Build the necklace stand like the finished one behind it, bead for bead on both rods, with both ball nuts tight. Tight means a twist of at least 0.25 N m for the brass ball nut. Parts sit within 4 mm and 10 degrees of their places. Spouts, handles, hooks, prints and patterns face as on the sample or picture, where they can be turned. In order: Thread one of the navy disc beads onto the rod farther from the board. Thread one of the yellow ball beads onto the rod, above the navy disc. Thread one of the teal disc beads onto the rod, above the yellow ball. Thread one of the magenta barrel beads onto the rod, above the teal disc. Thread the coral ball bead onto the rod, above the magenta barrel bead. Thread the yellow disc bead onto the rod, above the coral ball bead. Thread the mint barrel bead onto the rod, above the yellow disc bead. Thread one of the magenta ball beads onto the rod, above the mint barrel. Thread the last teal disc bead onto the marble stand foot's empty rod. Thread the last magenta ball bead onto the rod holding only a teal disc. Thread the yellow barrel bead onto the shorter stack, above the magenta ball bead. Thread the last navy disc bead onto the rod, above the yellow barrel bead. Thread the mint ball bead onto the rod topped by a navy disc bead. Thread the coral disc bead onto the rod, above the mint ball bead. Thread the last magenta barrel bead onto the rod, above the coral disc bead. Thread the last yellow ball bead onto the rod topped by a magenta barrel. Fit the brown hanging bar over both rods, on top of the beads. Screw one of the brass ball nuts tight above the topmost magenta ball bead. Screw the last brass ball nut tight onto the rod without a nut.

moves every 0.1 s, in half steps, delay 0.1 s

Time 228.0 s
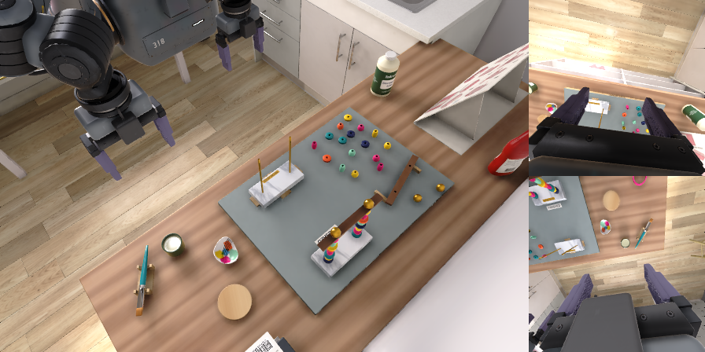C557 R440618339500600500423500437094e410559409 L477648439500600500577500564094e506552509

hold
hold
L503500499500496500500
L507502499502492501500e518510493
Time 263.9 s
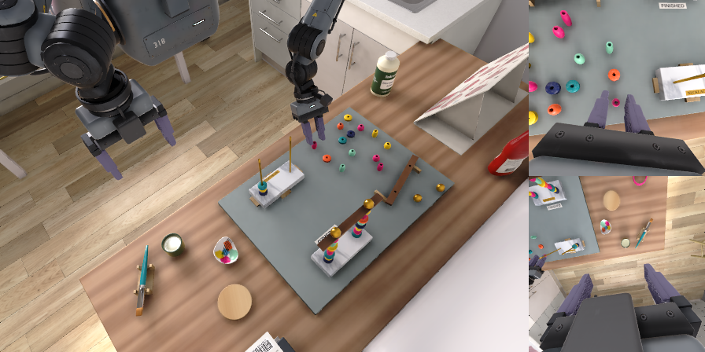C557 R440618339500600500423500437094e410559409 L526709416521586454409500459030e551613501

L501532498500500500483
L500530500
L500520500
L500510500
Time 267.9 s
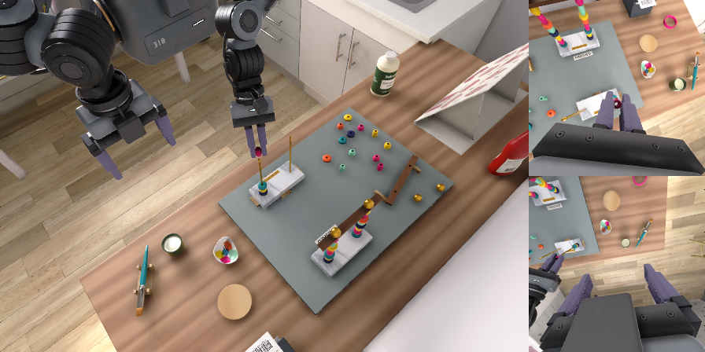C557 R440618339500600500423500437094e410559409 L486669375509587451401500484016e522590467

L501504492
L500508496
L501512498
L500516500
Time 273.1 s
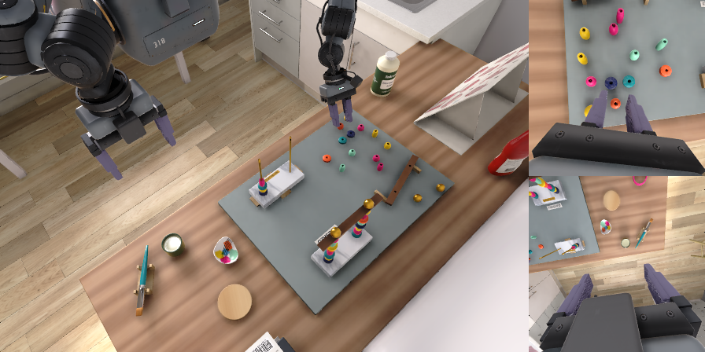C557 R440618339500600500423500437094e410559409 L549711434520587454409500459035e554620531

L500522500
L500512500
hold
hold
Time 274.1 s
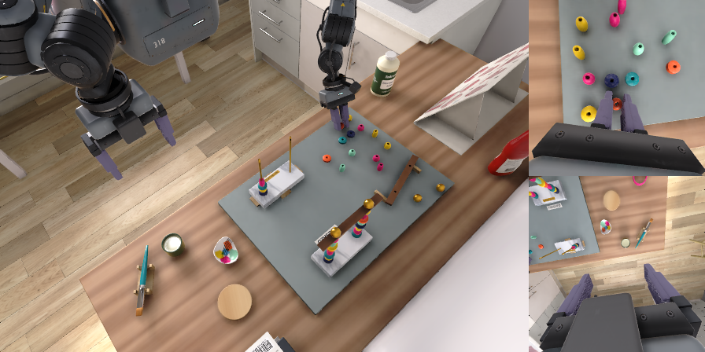C557 R440618339500600500423500437094e410559409 L549716434520587454409500459019e555623531

L497452497
L484438482500502500500e497464486
L464430467500504500500e498460464
L448434454500506500500e497460446
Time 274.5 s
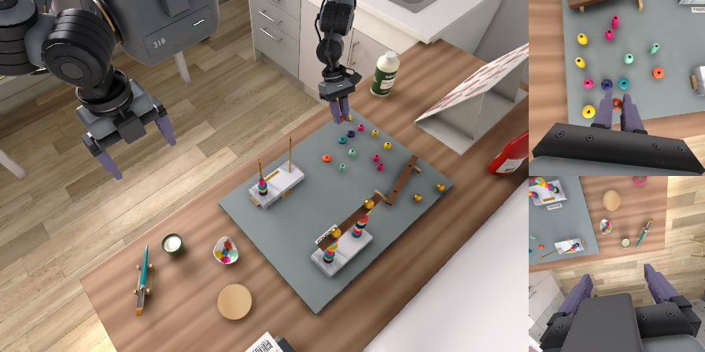C557 R440618339500600500423500437094e410559409 L546705431520586454408500460019e554618531

L437442445502508501500
L435446439502508501500
L435444439500508500500
L434444441500508500500
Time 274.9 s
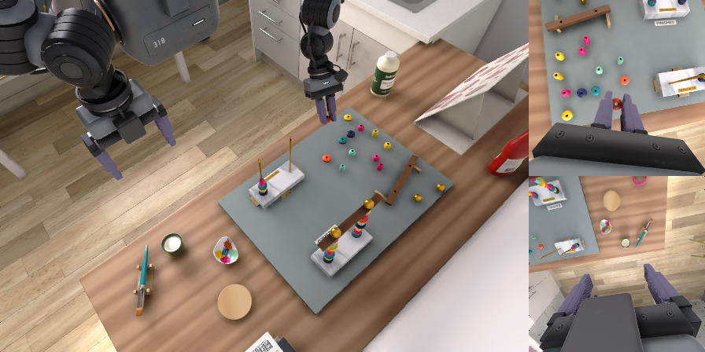C557 R440618339500600500423500437094e410559409 L533691419517587453406500466019e553609517

L434444441500508500500e474458428
L434444441500508500500e469454430
L434444441500508500500e466458433
L434446441500508500500e464464437
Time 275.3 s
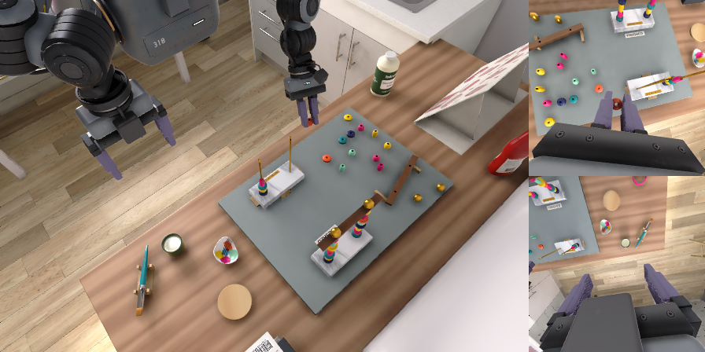C557 R440618339500600500423500437094e410559409 L518679406514587452404500471019e547600501

L433450438500510500500e459468434
L430458435500510500500e455472433
L426466434500508500500e449476430
L425480435500508500500
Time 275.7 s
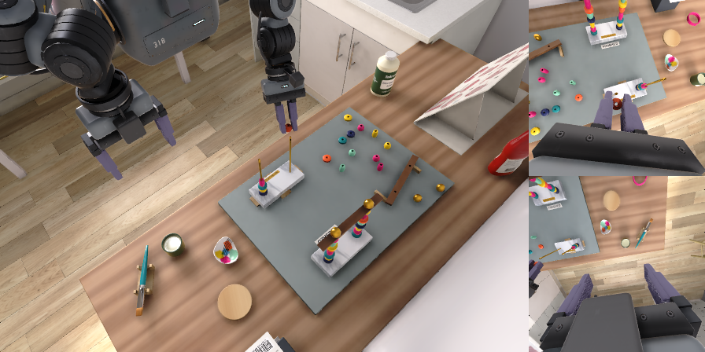C557 R440618339500600500423500437094e410559409 L503669392511587452402500478019e538593486

L427490436498508499500
L440500446497506501500
L455504459499504502500
L473504476500504500500
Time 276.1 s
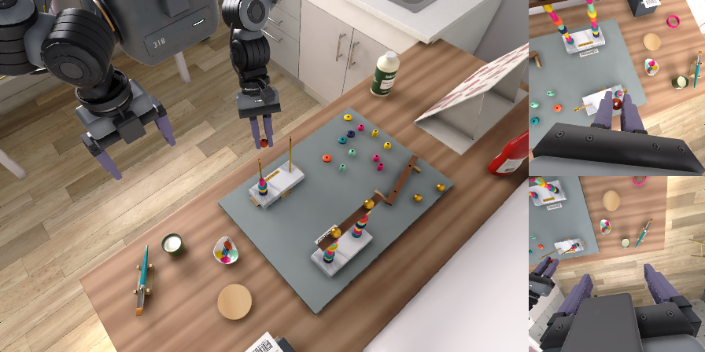C557 R440618339500600500423500437094e410559409 L488667380508587451402500483019e527591472

L488504488
L497506497
L500506500
hold
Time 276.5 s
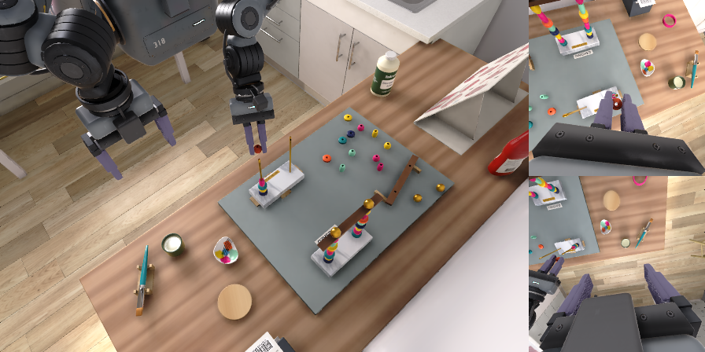C557 R440618339500600500423500437094e410559409 L485668377508587451401500484019e524592468

L502502501
L500502500
hold
hold
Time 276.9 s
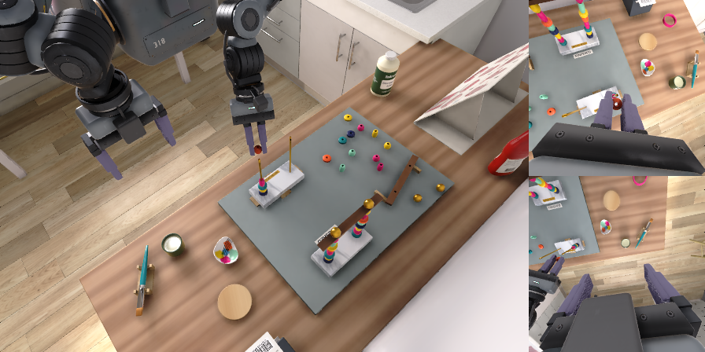C557 R440618339500600500423500437094e410559409 L485669377508587451401500484019e525593468

hold
L501500492
L503500484
L503502482
L502502486
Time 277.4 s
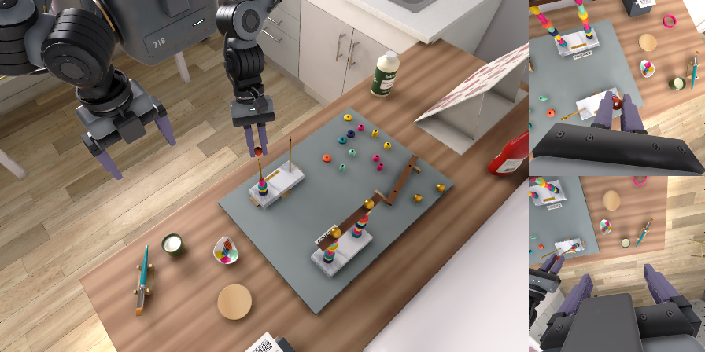C557 R440618339500600500423500437094e410559409 L486669375508587451401500484019e524593467

L502504490
L501506494
L501512498
L500516500
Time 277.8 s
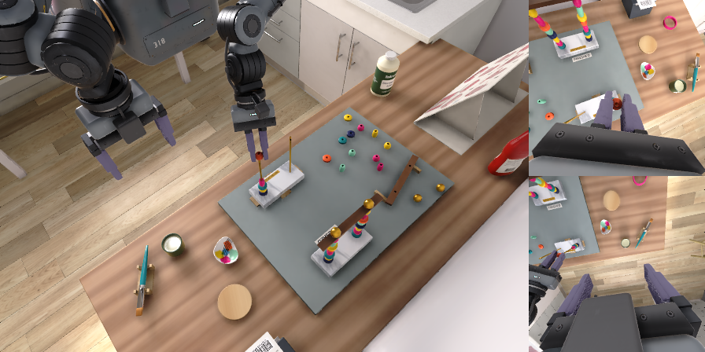C557 R440618339500600500423500437094e410559409 L486670373508587451401500484019e523594466

L499528502
L500544500
L500566500e501526487
L500580500e504536486
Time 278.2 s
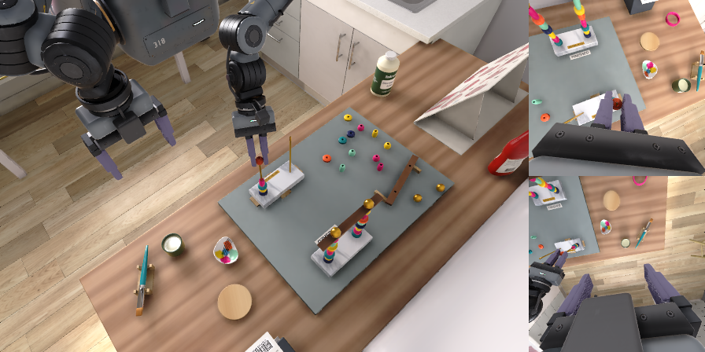C557 R440618339500600500423500437094e410559409 L486676373508587451401500484019e524597464

L500576500e503542484
L500560500500500500516
L500536500
L502520501
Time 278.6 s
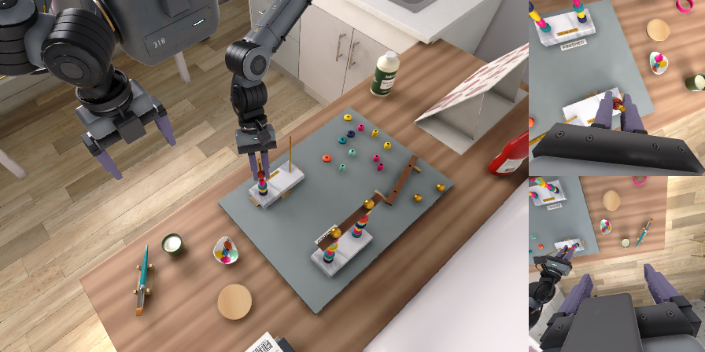C557 R440618339500600500423500437094e410559409 L486692373508587451401500484019e524605461

hold
L500502500
hold
hold
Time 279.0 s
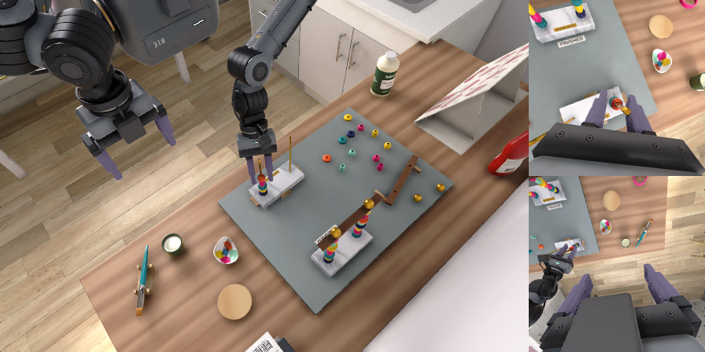C557 R440618339500600500423500437094e410559409 L486694373508587451401500484035e524607461

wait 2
L500498504
L498494510
L495484526
L496478544
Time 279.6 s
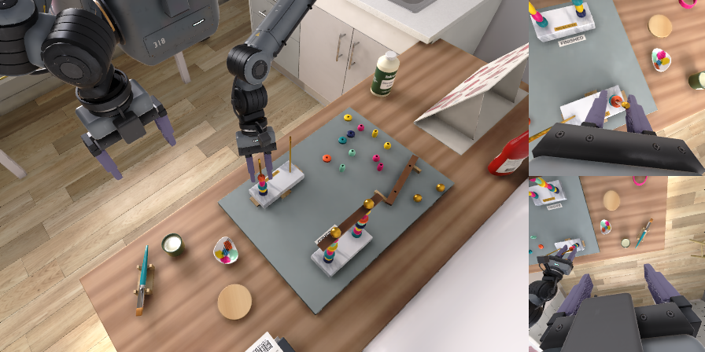C557 R440618339500600500423500437094e410559409 L486693375508587451401500484035e525606461

L507478564500498500500
L523484577500496500505
L547500579500494500500e547488562
L566514574502492501500e550498567
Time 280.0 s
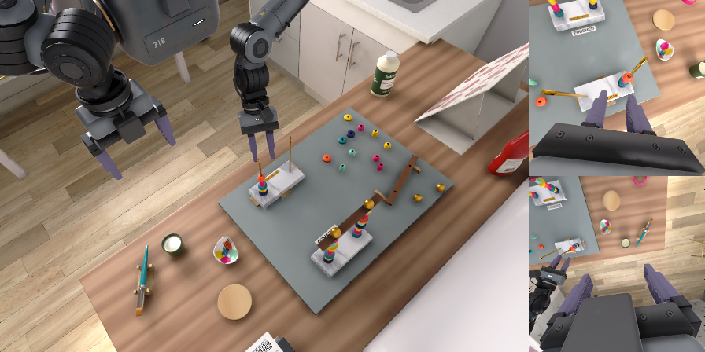C557 R440618339500600500423500437094e410559409 L489689389509586450402500482035e531602470

L577522570502492501500e555510576
L580522567500492500500e551516579
L583522566500492500500e546514585
L582522563500492500500
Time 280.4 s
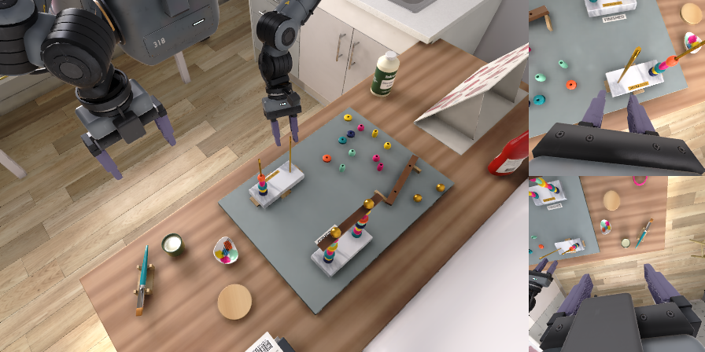C557 R440618339500600500423500437094e410559409 L506694405512586451403500476040e543604486

L582522562500492500500
L582520562500490500500
L582520563502490501500
L583522564502492501500e516522594
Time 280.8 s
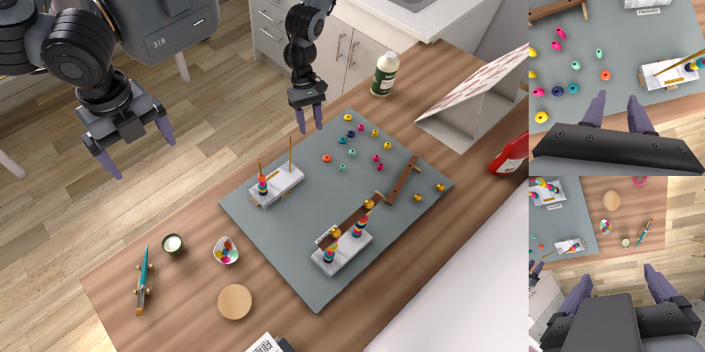C557 R440618339500600500423500437094e410559409 L524698419515587452405500469040e551609507

L583522564500492500500e510522598
L582520562499492497500e504526591
L581520561501492498500e499526589
L577520559500492500500e494534585
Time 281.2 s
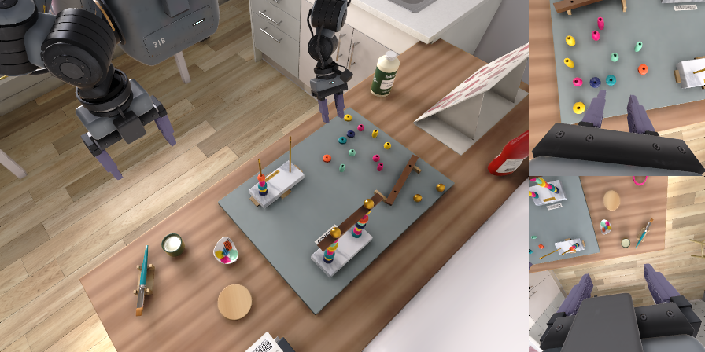C557 R440618339500600500423500437094e410559409 L543703433518587454407500464040e554614528

L564514549500492500500e492534569
L548512536
L531512520500498500500
L515514511500498500500
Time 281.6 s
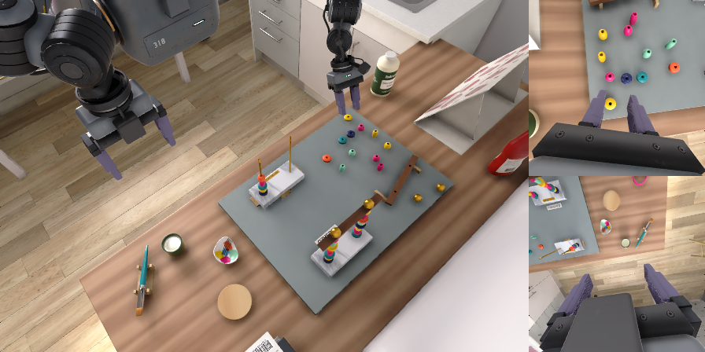C557 R440618339500600500423500437094e410559409 L556706442520587454408500460040e552620543

L505512504
L502510501
L500506500
hold
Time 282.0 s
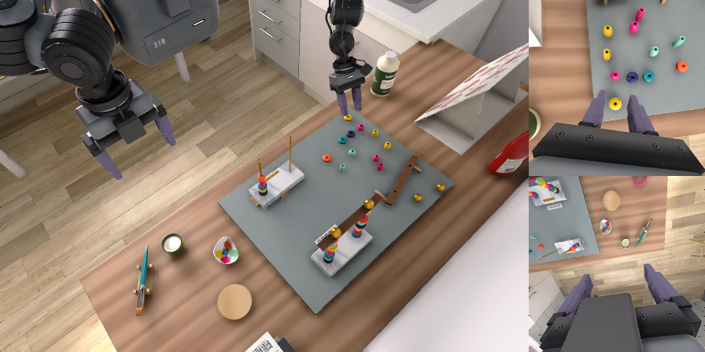C557 R440618339500600500423500437094e410559409 L557709443520587455409500459040e552622544

hold
L500502500
L500506500
L500516500
L500526500
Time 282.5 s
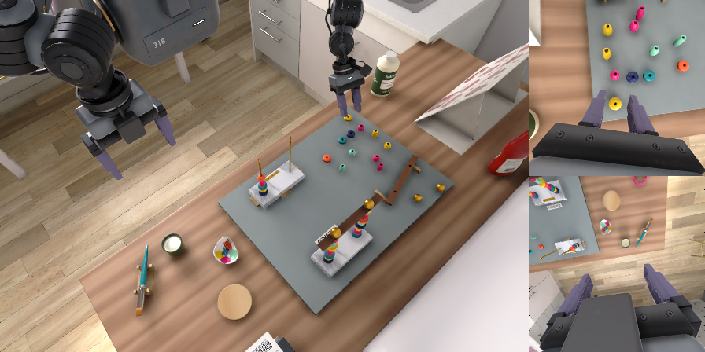C557 R440618339500600500423500437094e410559409 L557710443520587455409500459040e552622544

L500530500
L500528500500500500483
L500518500
L500510500
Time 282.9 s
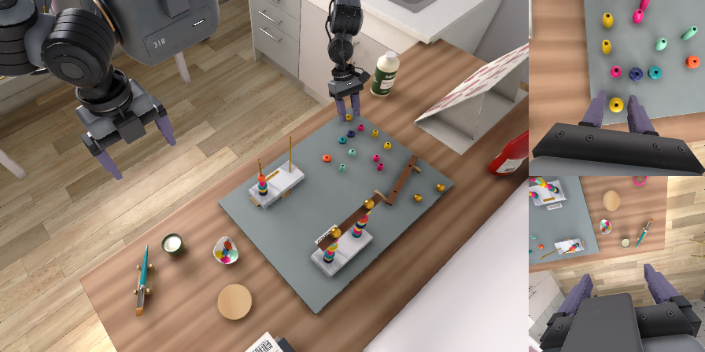C557 R440618339500600500423500437094e410559409 L557716443520587455409500459040e553624543

hold
hold
hold
hold
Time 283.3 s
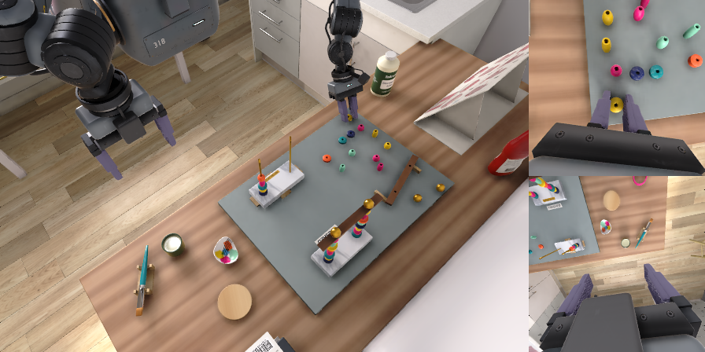C557 R440618339500600500423500437094e410559409 L557717443520587455409500459025e553624542

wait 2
L500496500
L500488500
L500470500
L497454497
L482440481500502500500
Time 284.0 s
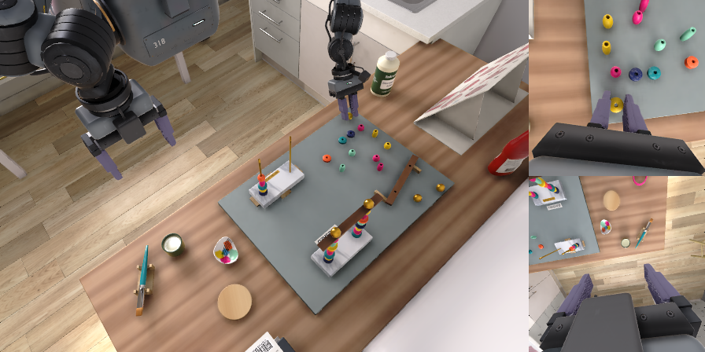C557 R440618339500600500423500437094e410559409 L557713443521587455409500459025e553624543

L462434466500504500500
L447438451500506500500e507462449
L438448441500506500500e507456433
L434450437500508500500e502458418
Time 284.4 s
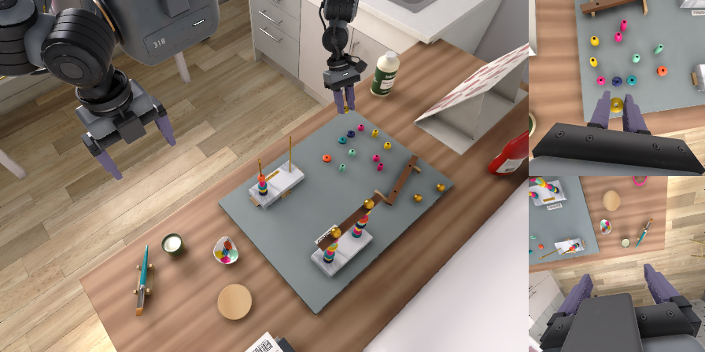C557 R440618339500600500423500437094e410559409 L549700436519587454408500461025e553618538

L433450438502508501500e498462419
L435450439500508500500e492456423
L433450438500508500500e486458420
L433450438500506500500e482460420
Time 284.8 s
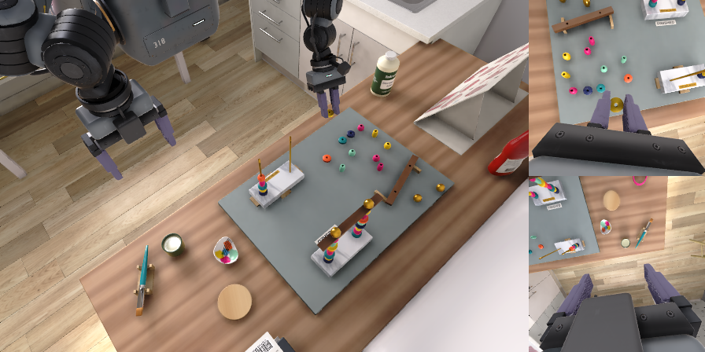C557 R440618339500600500423500437094e410559409 L535689423517587453406500467025e553608520

L434450437500506500500e477460423
L433448438500508500500e472460427
L433450438500508500500e468464427
L432454436500508500500e464466428
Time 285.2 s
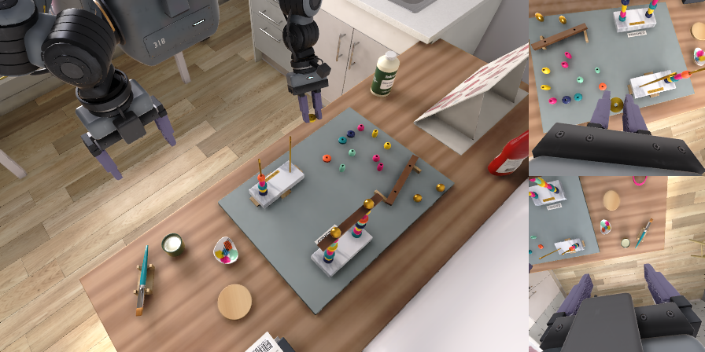C557 R440618339500600500423500437094e410559409 L520677409514587452404500472025e548599503

L432458436500508500500e460470431
L429466432499508502500e455476428
L427476432500508500500
L425486431500508500500
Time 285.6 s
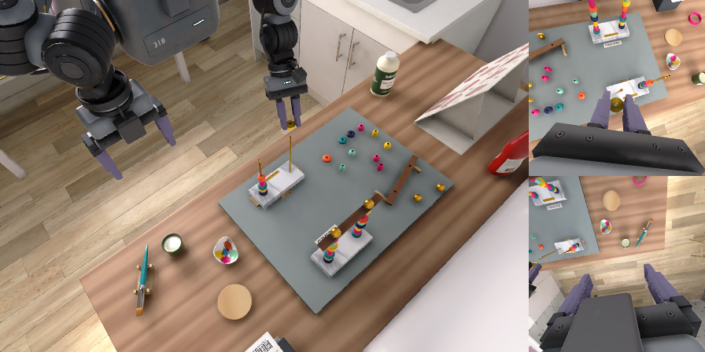C557 R440618339500600500423500437094e410559409 L504668395511587452403500478025e539593487

L430498435500506500500
L442504447498506499500
L456504461
L475504476499502502500
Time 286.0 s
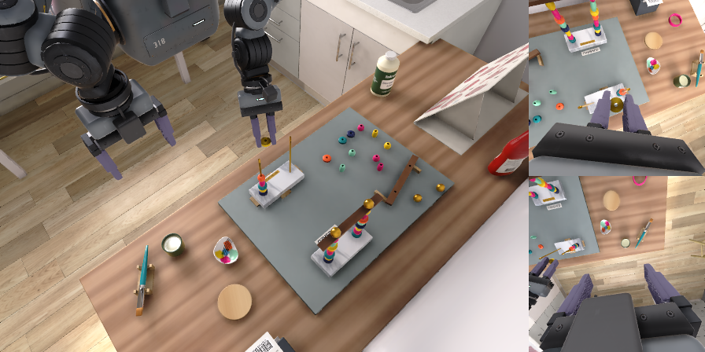C557 R440618339500600500423500437094e410559409 L489667381509587451401500483025e528592472

L488504488
L497504497
L498506499
hold
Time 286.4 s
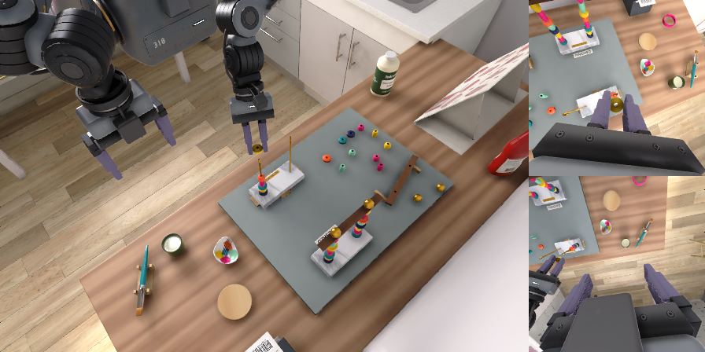C557 R440618339500600500423500437094e410559409 L485668378508587451401500484025e525593468

L500502500
hold
L502502501
hold
L500500500
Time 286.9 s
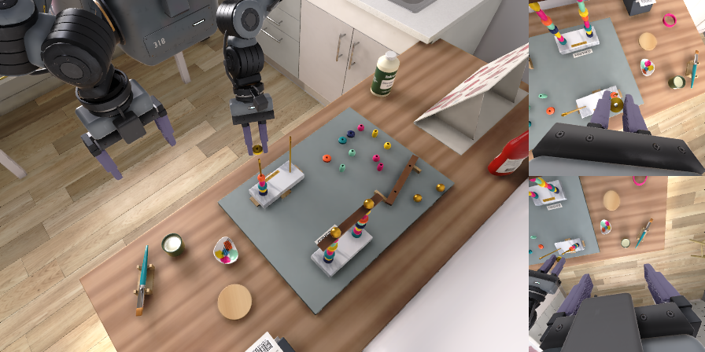C557 R440618339500600500423500437094e410559409 L485669378508587451401499484025e525593468

L501498498
L502500490
L503500482501500498500
L502502479
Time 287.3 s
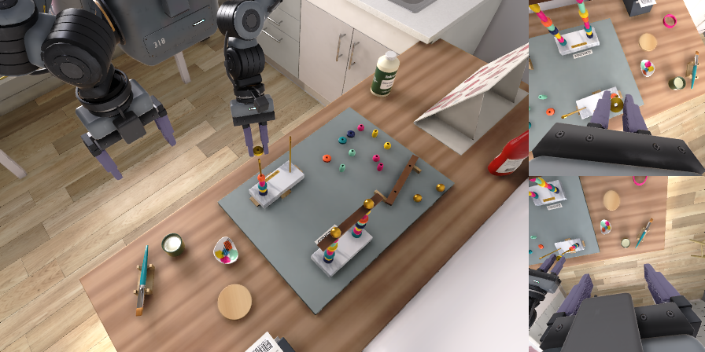C557 R440618339500600500423500437094e410559409 L486669376508587451401500484025e525593468

L503502482
L503504488
L501506494
L499512497
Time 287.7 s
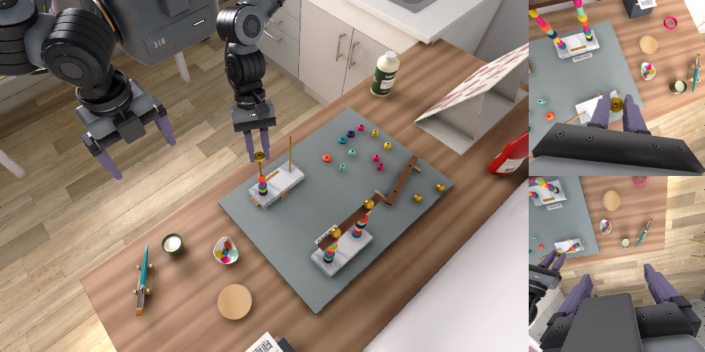C557 R440618339500600500423500437094e410559409 L486669373508587451401500484025e523594465

L500516500
L499524502e503506499
L500534500e503512497
L500550500e504524491
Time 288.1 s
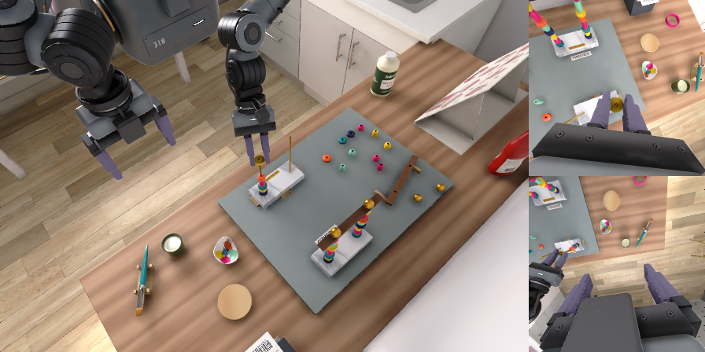C557 R440618339500600500423500437094e410559409 L486674373508587451401500484025e523596465

L502562501e507532490
L500558500e503530488
L500548500500500500515
L500530500
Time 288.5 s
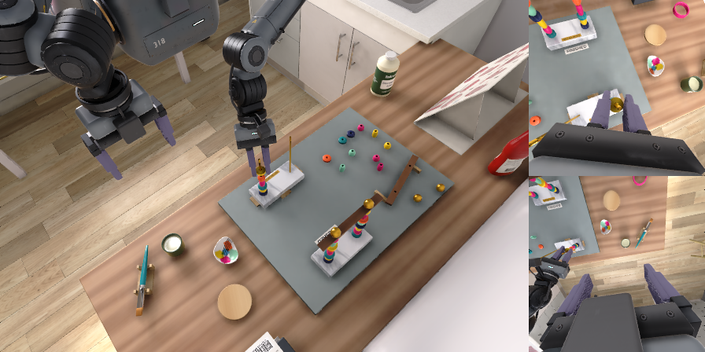C557 R440618339500600500423500437094e410559409 L486686373508587451401500484025e524602462

L502514501
L500506500
L500502500
hold
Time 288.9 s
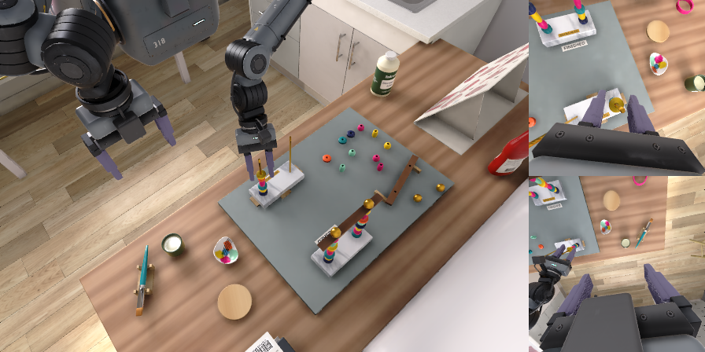C557 R440618339500600500423500437094e410559409 L486689373508587451401500484040e524604461

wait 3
L500498504
L500494511
L495484526
L494478543
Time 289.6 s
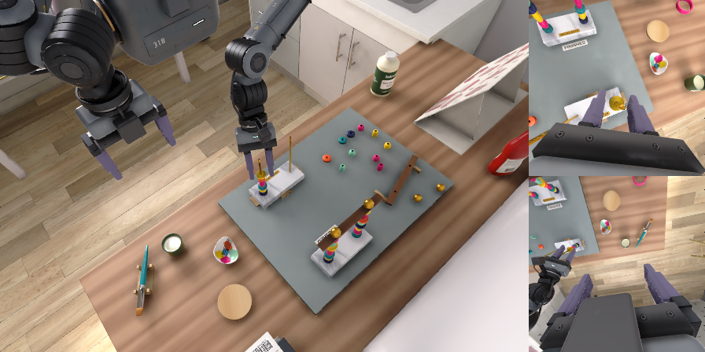C557 R440618339500600500423500437094e410559409 L486689374508587451401500484040e524604462

L507482564500498500500
L523494577500496500500
L541514581500492500500
L556532576500490500490e550508561
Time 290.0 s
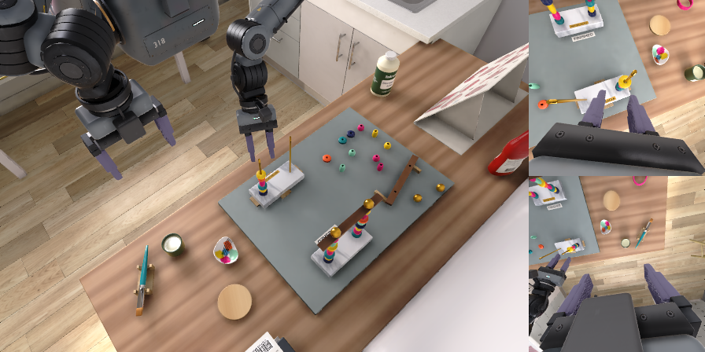C557 R440618339500600500423500437094e410559409 L488685387509587451402500482040e531600470

L572540566500488500500e547514562
L583540549500488500500
L592538520502490501500
L598534494502488501500
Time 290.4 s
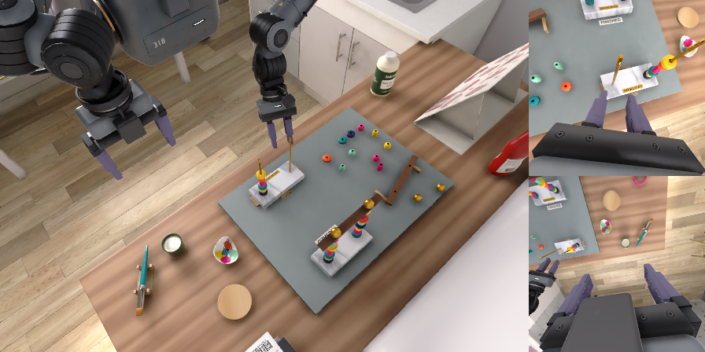C557 R440618339500600500423500437094e410559409 L503693401513586451403500474030e542604484

L602532481500488500500
L599532477500490500500
L600530475500490500500e509520510
L595528476498490499500e505514504
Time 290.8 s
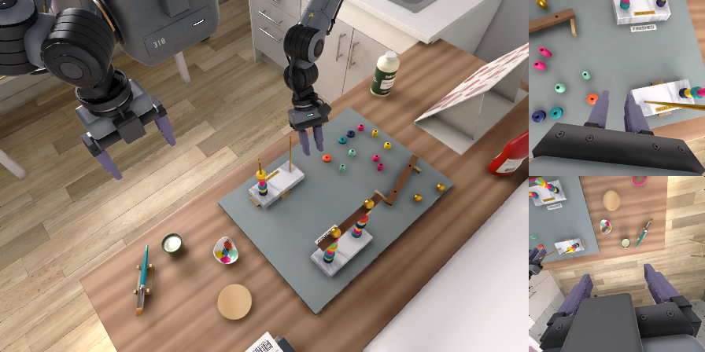C557 R440618339500600500423500437094e410559409 L525700398517587453406500466030e547611491

L579522479498492499500e503514499
L559518484500492500500e502516496
L536516492
L517514496
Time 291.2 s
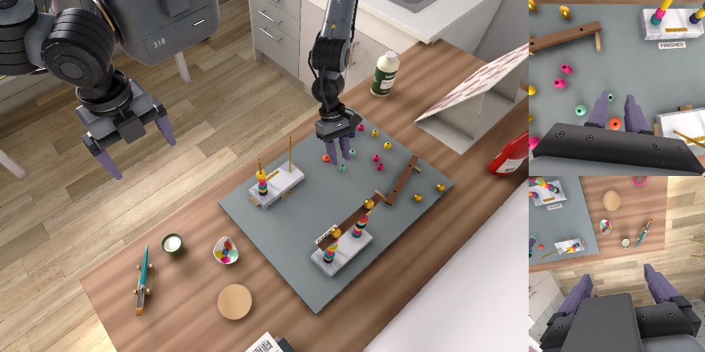C557 R440618339500600500423500437094e410559409 L543706394520587455408500460030e548614491

L505512498
L501510498
hold
L499502502
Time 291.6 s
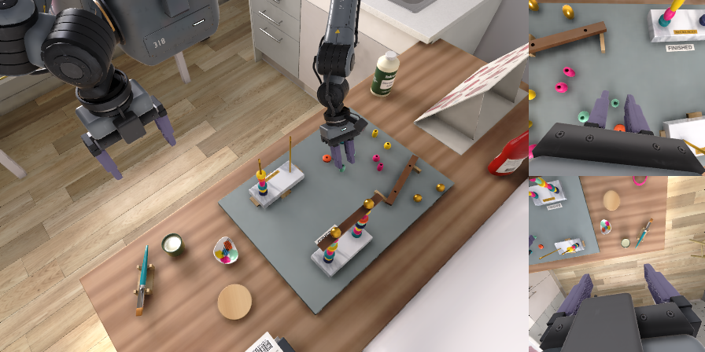C557 R440618339500600500423500437094e410559409 L545709393520587455409500459030e548616490

hold
L500500500
hold
L500504500
L500510500
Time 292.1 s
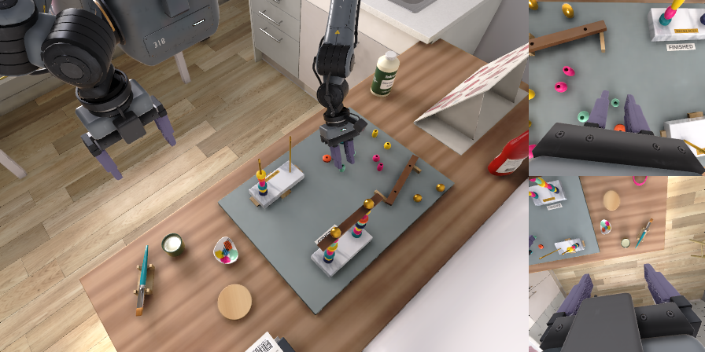C557 R440618339500600500423500437094e410559409 L545709393520587454409500459030e548616490

L500522500
L500532500501500498483
L500530500
L500520500
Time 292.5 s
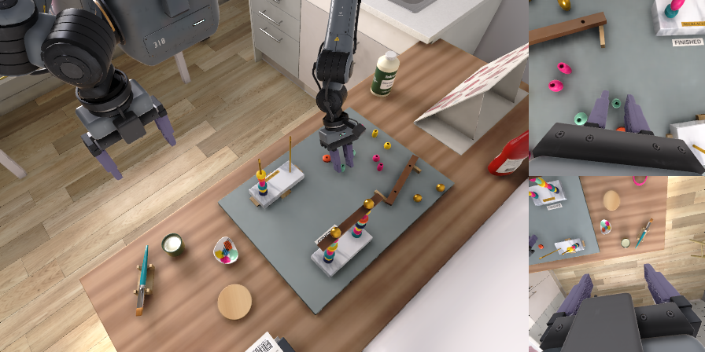C557 R440618339500600500423500437094e410559409 L545714393521587455409501459030e548619489

L500510500
L500504500
hold
hold
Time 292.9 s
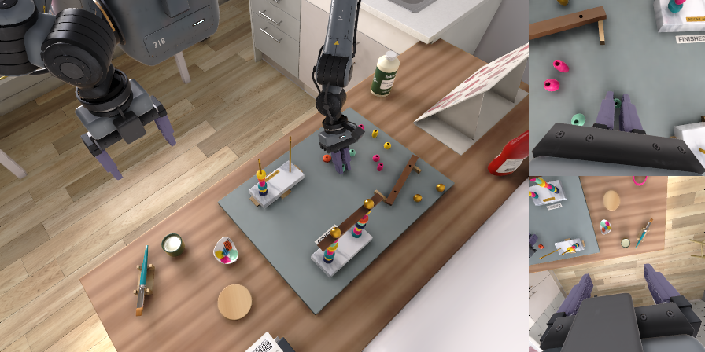C557 R440618339500600500423500437094e410559409 L545716393521587455409501459015e548620488

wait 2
L500496500
L500488500
L498466499
L494446498
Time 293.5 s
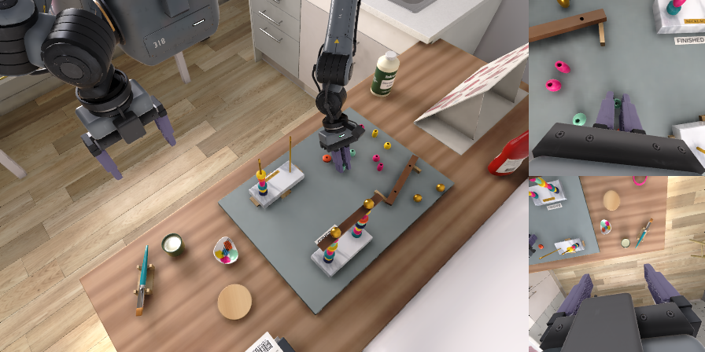C557 R440618339500600500423500437094e410559409 L545714393521587455409501459015e548620489

L479428493499502502500
L459418489500506500500e490450498
L442414484500508500500e483446488
L432418482500510500500e480450485
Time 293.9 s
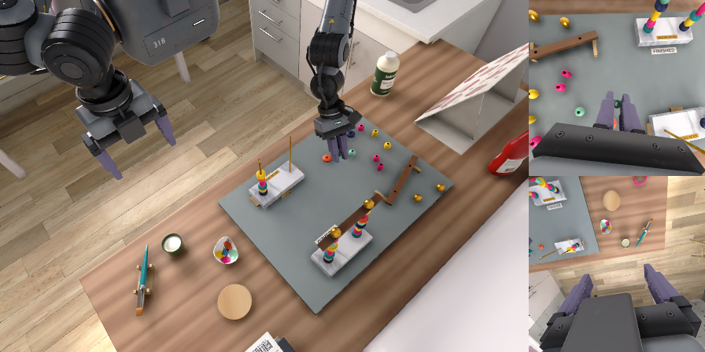C557 R440618339500600500423500437094e410559409 L539698391519587454408500462015e547612490

L428420480500510500500
L428420480500510500500
L426422479502512501500
L424426478502512501500
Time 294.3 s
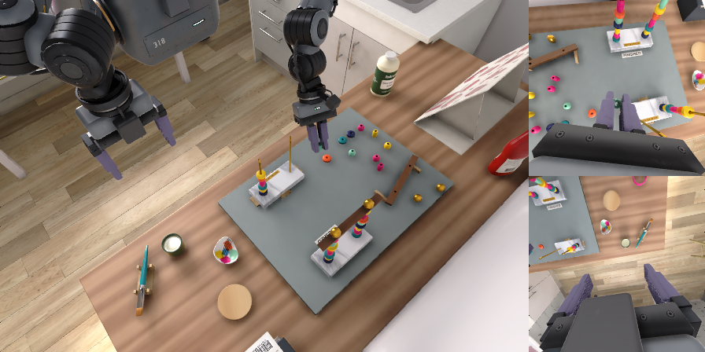C557 R440618339500600500423500437094e410559409 L523680387516586452405500469015e542601486

L417436475500510500500
L408452476500510500500
L403470473500512500500e454474454
L404486474500512500500e453480453
